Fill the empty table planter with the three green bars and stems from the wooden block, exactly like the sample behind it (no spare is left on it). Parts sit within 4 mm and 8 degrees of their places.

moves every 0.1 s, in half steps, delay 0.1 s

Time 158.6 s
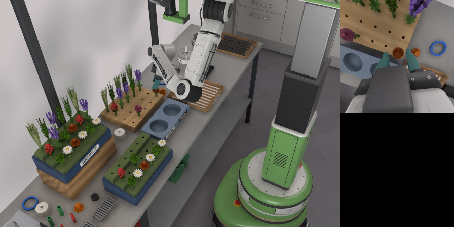C545 R459832640466594501501500600047e504774560

R500522500
R500532500
R500534500
R502530500500500500497
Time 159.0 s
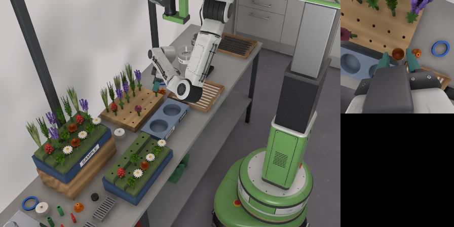C545 R458836640465594501501500600047e504775560

R502526500
R500518500
R500508502500500500497
hold
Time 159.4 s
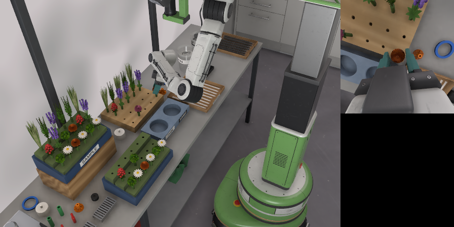C545 R459841640465594500501500600042e505776561

R500500500500500500497
hold
R500500500500500498497
hold
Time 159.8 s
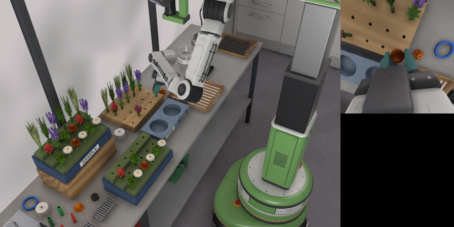C545 R459841641466594501501500600038e505776561

R500500500500500500500
R500500500500500500497
hold
hold
R500474500500500500497
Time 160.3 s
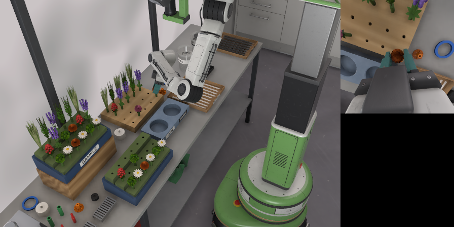C545 R459841641466594500501500600035e505776561

R500448496
R494426485500498500500
R488422467500496500500
R475440436500492500500
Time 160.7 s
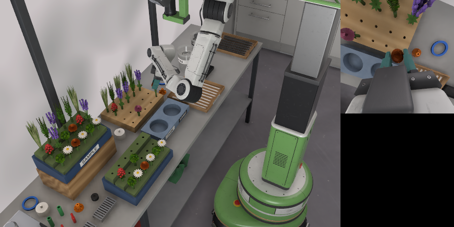C545 R458832639466594501501500600034e504774559

R466464411500490500497
R463478397500490500500
R465480395500488500500
R469482395500488500500
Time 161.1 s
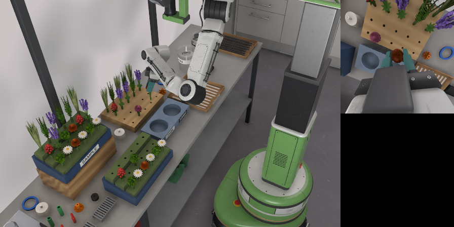C545 R452823623466594499495500600033e507766548

R470482393500488500500
R474480392500488500500
R476480392498490500500
R480480391498490500500
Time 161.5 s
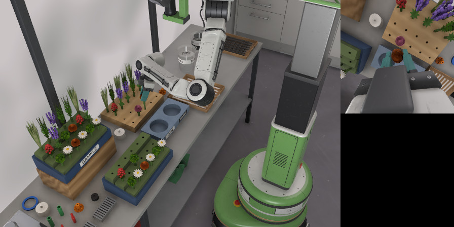C545 R445819598466594495485500599032e515757537

R484482389500488500500
R486480391500488500500
R488478391500488500500
R492480390500488500500
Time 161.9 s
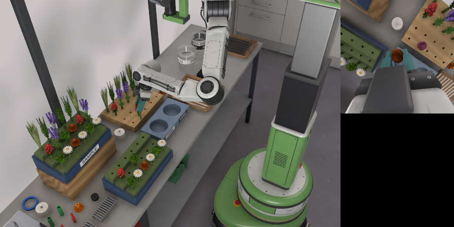C545 R442815575467594492477500597032e524749529

R498482388500488502500
R502484389500488500500e542464479
R504486389500488500500e537466484
R506494389500490500500e535472488
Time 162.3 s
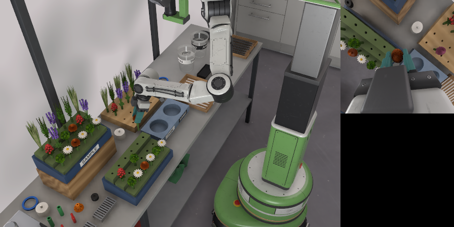C545 R441811552468594490469500595032e534742525

R510502388500490500500
R512508390498488500500
R513514396498488500500
R510530423500492500500
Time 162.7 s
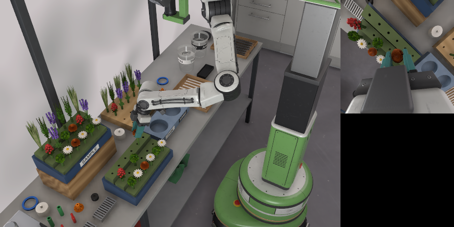C545 R443812529469594487461500592032e540737523

R507540455500496502500
R504530481
hold
hold
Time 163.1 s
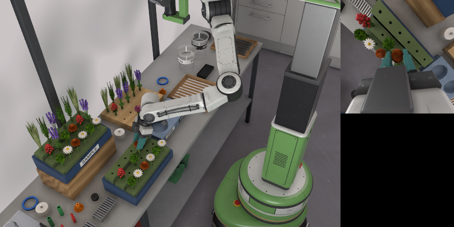C545 R445818520468594486459500591032e543740524

hold
hold
hold
R498498502
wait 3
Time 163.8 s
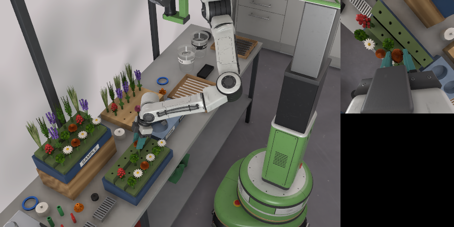C545 R444818521468594486459500591032e542740524

R502502500
R506506501
R508508501
R506508501
R504508502
